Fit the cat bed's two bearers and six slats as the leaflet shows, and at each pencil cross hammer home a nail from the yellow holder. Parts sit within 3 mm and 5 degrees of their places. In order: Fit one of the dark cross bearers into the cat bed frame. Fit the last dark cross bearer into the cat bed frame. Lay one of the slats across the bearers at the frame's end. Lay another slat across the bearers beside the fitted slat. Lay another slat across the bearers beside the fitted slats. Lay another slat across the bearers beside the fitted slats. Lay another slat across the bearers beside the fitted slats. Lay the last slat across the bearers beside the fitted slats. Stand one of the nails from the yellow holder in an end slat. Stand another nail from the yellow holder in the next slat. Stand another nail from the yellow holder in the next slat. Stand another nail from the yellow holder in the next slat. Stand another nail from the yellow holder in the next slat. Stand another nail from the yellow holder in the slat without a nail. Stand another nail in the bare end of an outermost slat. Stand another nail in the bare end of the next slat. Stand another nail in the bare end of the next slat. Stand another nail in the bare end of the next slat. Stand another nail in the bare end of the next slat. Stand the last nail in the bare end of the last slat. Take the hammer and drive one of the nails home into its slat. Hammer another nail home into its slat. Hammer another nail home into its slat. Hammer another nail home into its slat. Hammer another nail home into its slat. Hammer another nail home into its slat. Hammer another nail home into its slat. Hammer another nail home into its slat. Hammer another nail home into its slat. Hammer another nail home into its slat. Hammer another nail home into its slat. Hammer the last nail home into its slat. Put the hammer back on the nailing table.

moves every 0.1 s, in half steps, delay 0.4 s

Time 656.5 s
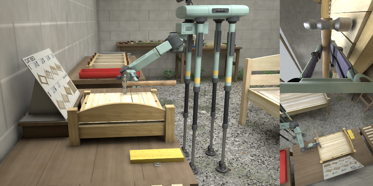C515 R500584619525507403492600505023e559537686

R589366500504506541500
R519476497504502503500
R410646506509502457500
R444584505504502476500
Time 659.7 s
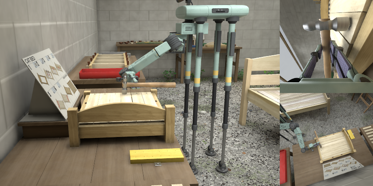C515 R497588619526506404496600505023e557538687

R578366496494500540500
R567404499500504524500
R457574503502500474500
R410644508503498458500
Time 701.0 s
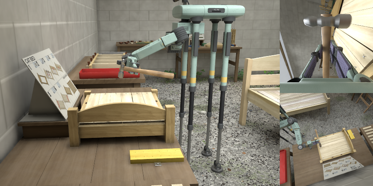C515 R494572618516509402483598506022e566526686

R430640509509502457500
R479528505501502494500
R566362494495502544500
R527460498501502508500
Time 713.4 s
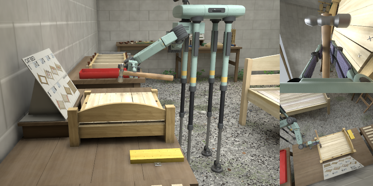C515 R492581618511509401490599508022e565524686

R446600508502500474500
R543398497493500533500
R563354498499502532500e604430506
R474480512503500484500e480512499
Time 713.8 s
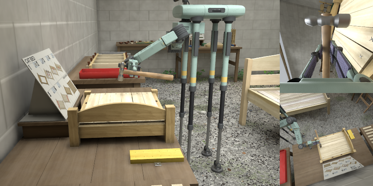C515 R493578618510508401488599507022e565524687

R419592515502498460500e409566489
R446578512498500475500
R495524505499500496500
R504506503
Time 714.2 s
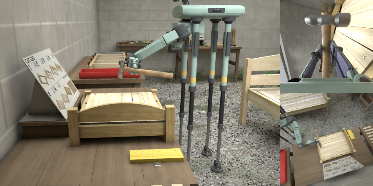C515 R495570618510508401483598506022e567522687

hold
hold
hold
hold
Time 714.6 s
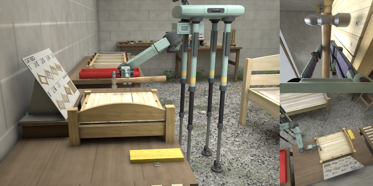C515 R485583620512507401499600507022e555532685

R492488499
R482478497
R462468498
R444468497500502500500
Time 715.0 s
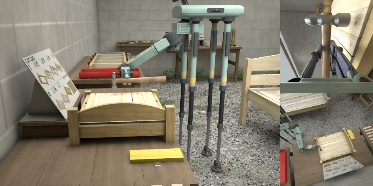C515 R485584620512507401499600507022e555533685

R424476496
R416486493498504502500
R414494494
R420496495500504502500
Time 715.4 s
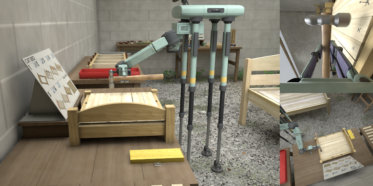C515 R480580619512507401499600507022e552532686

R438496498500504502500
R460498498
R484498499
R494498499
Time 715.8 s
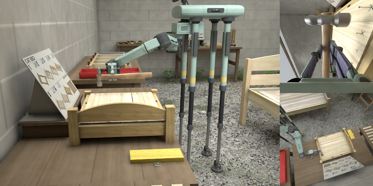C515 R463577618511507401499600507022e540535689

hold
hold
R484418485500502500500
R477372476500504500500
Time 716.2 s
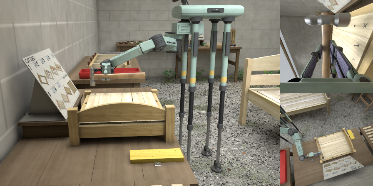C515 R455577617509507401499600507022e532538691

R515496496
R551662520e520566479
R515572506
R462376484
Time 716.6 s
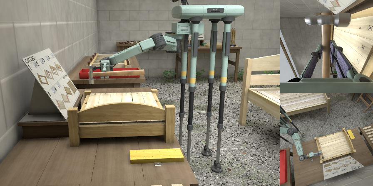C515 R453567615508506401500600506022e532536691

R488444498
R540628518501500508500
R517572495495502530500
R465374468492500549500
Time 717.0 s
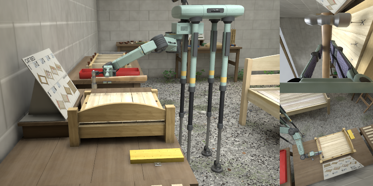C515 R456574615507505400500600505022e535538690

R488442498501498504500e491472509
R533630536507500455500
R511572510501502482500
R469374469493500541500
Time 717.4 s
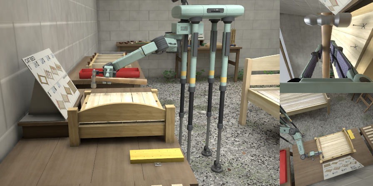C515 R456575614506505400485599504022e536540689

R493440491502498514500
R535630532506500460500
R509574509501502484500
R466376470493500541500e494460509
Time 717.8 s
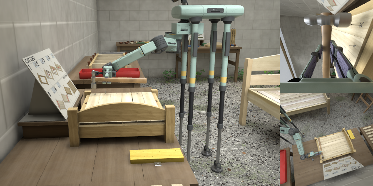C515 R455575615506505400490599504022e535539690

R493444493502498514500e499478504
R535626532506500460500e501538494
R511570510501502484500e503522494
R468378473493500541500e495464507
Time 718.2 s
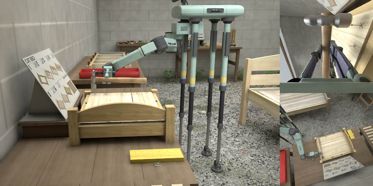C515 R455575614506505400489599504023e535540690

R493446493502498514500e502484502
R537634532507500459500e499542494
R511578510501502482500
R466378472493500541500
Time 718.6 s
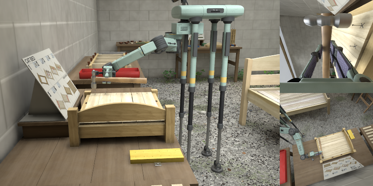C515 R455575614506505400489599504022e535539690

R495446493502498514500
R537630532506500460500
R513578510501502482500
R466380472494500540500e494460509
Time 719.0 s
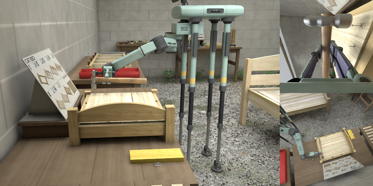C515 R455575614506505400489599504022e535540690

R495448493502498512500e497478504
R537636534507502459500e501542492
R513582510501502482500e503524494
R470386473496500540500
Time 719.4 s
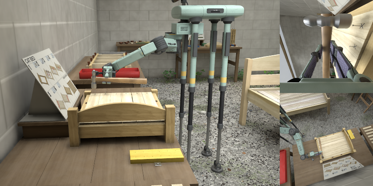C515 R455575614506504400489599503022e535540690

R495446495504498513500
R537634532507500457500
R511580510501502482500
R464368470493500543500
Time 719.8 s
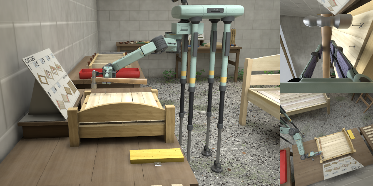C515 R455575614506504400489599503022e535540690

R483378493502498523500
R517536533507500469500e502492500
R521618536505502456500e499524496
R512576516e492524499
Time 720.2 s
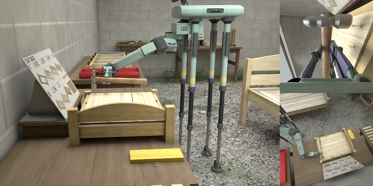C515 R455575614506504400489599503022e535540690

R507528505
hold
hold
hold
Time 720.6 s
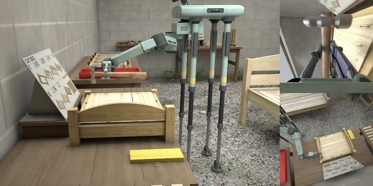C515 R456575618507506400498600506022e535536690

hold
hold
hold
R478424474497488530500
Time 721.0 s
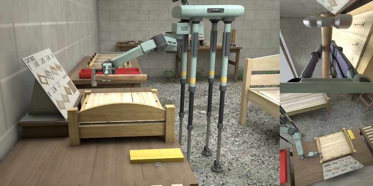C515 R456578618507507400498600507022e534537690

R465380456496480550500
R498510489501484506500
R539666533506496452500
R512564512499500484500e500520498
R470372473493498541500e492452511
R489442492502498514500e493476505
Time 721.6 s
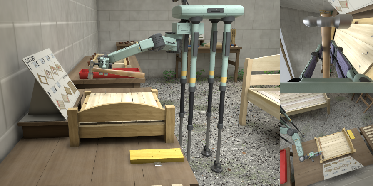C515 R453565613514508401480598505022e529536693

R533626532506500460500
R509572509501504482500
R466372470493500541500
R493442493504498513500
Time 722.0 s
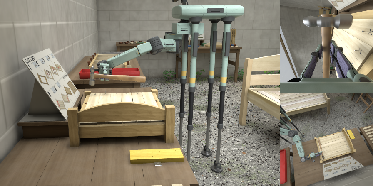C515 R453570613517506402483599504022e528539693

R533626532506500460500e503546494
R509572509499502484500e505520497
R468376471494500540500e493452509
R493442493504498515500
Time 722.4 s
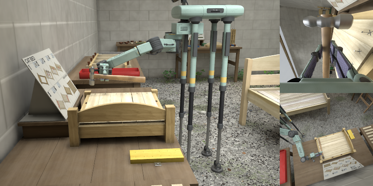C515 R453570613516507402484599504022e528540693

R535632534506500460500
R506576511499502482500
R466378470494500540500
R493444493502500514500e500476502
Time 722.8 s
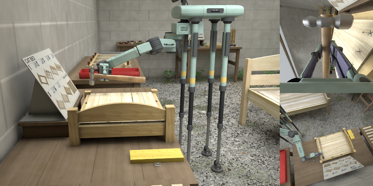C515 R453570613517507402483599504022e527539693

R537634532507502459500e503546492
R509574509499502482500e503522496
R470384473494498538500
R493442495504498515500
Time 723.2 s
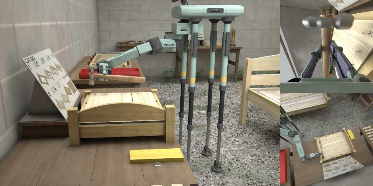C515 R453570613517507402483598504022e527540693

R537632532508500461500
R511580510501504482500
R468382473494500538500e494454509
R493444495502498512500e495474505
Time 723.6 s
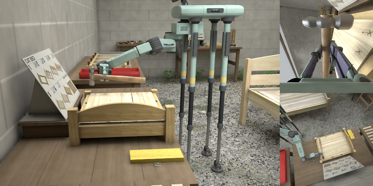C515 R453570613517506402484599503022e527540693

R535630532506500460500
R511580510501502482500
R468382471494500540500
R493446495502498514500
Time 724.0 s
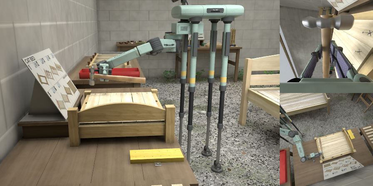C515 R453571613516507402484599504022e528540693

R535632532506502460500e505546493
R511580510501504482500e503520494
R470384473494500538500
R495446495504498513500
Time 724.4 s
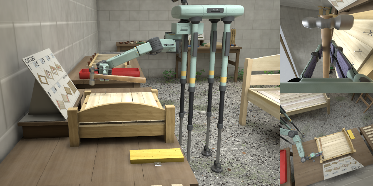C515 R453570613517506402484599504022e527540693

R535632532508500461500
R511582510501502482500
R470386473494500538500e493460507
R495446495502498514500e497476504
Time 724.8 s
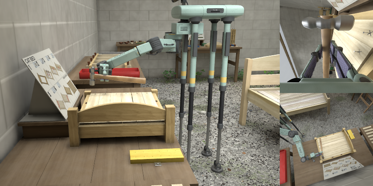C515 R453571613516506402484599503022e527540693

R537636534509500459500e501548494
R509580509501502482500e505528495
R468372473494500540500e495454507
R483376491502498523500
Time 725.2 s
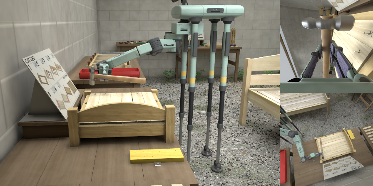C515 R453570613516506402483598503022e528540693

R519532531507502471500
R525620534505502456500
R514578516
R507530505
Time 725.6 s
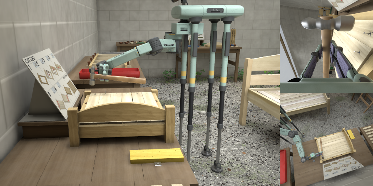C515 R453570613517506402483599503022e527540693

hold
hold
hold
hold
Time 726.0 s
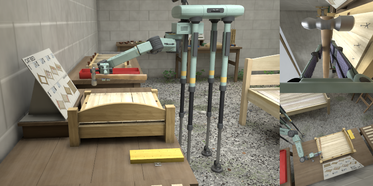C515 R456578617518506402499600506022e528541693

hold
R512500504500496500500
R525500506500490500500
R543498507500484500500
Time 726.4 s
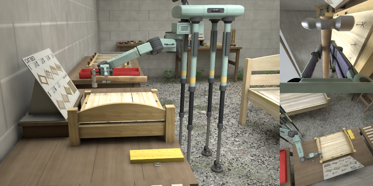C515 R456580617518507402499600507022e528542692

R556500507498480498500
R552500506498482498500
R538500506500486500500
R517498505500492502500
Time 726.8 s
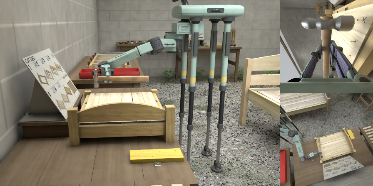C515 R459580618522507403499600507022e529542692

hold
hold
hold
R554432478496500528500
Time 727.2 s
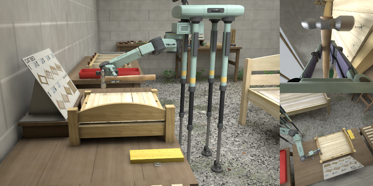C515 R468580620533507406499600507022e531542691

R591392464495500546500e616420470
R549472471497498518500
R449622502503498466500
R408670518504500450500
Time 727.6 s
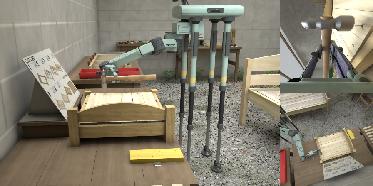C515 R469580620533507406498600507022e531542691

R487516508497502495500
R572372493502506541500
R573374485500504536500
R494512501503502492500
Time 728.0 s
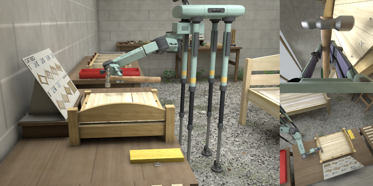C515 R471585616534508406498600507023e536541689

R414660517508500451500
R431626515
R518460501496502512500e528466492
R585350489503506547500
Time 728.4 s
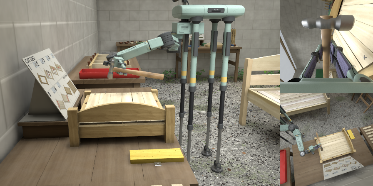C515 R480569615532511406480598504022e545534687

R554404488500502526500
R469560505503500478500
R402682519509500445500
R452586511502500472500
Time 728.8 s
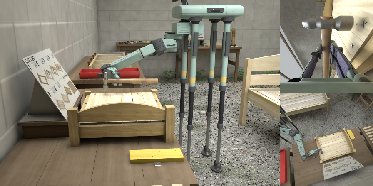C515 R474579616533508406490599504022e533544690

R541416496498504526500
R587344486501506547500
R535434493499502516500
R450596510505500468500
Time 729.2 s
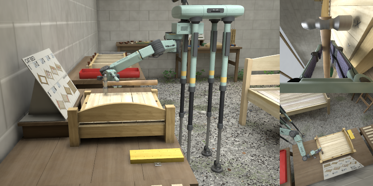C515 R469588616536503407501600503026e531546691

R404680519508500447500
R470552507501500484500e455526515
R555396497499504532500e585414475
R583352487499504544500
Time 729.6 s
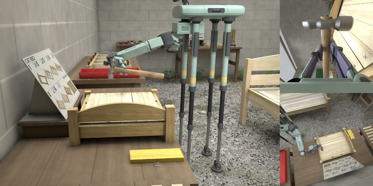C515 R478573615532510406484599505022e544534687

R519464495501502508500
R435622512506500462500
R412664518506500452500
R489516504499500496500
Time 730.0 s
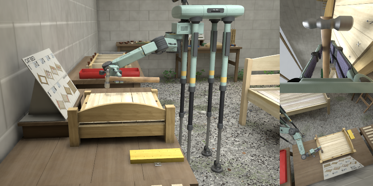C515 R477575616533509406486599504022e535541689

R568380493504506539500
R575366486500504538500
R502494498503502496500
R421650516508500453500
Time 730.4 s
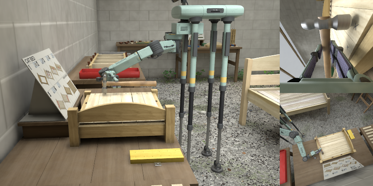C515 R469588616536502407500600503024e528548692

R424640516505500458500
R506484503499502506500e511478498
R579360490503508543500
R567382486
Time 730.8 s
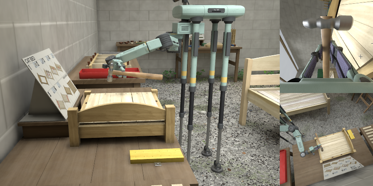C515 R476578615533510406489599506022e542537688

R483534503504500486500
R406672517508500449500
R435616514504500464500
R526444500496502515500
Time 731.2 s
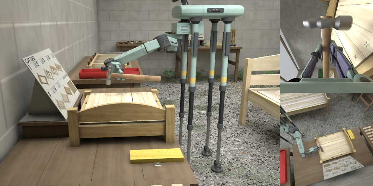C515 R479571615532510406481598504022e539537688

R585346489503508547500
R554404488500502524500
R467564507504500476500
R402684519509500445500
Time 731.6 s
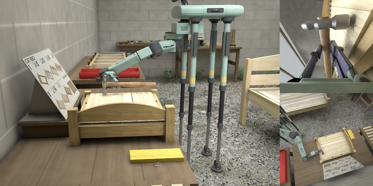C515 R470587616535505406498600504023e527548692

R454582511502502476500
R543418497498504526500e564432480
R594336485498502548500
R537428494497498520500
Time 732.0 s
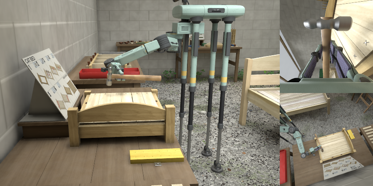C515 R473583616533509406494600507023e539539688

R448596510503498470500
R402680517505500446500
R470552507499502484500
R558388493497504534500
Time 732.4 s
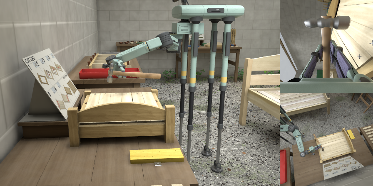C515 R481569615531512406479598505022e543534688

R590344484501504545500
R521462495498498510500
R433624512502498462500
R410666518502500450500
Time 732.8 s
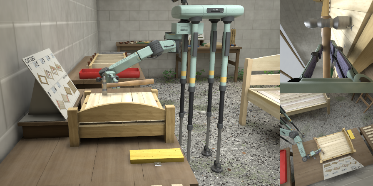C515 R471586617533506406496600506023e528547692

R489516506497502495500e485504506
R570370491500504540500
R577342488500502540500
R496452514500498498500
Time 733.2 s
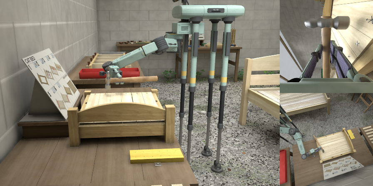C515 R471588616534508406498600508023e535542689

R426562533502498462500
R431584527501500466500
R480542511
R506510501
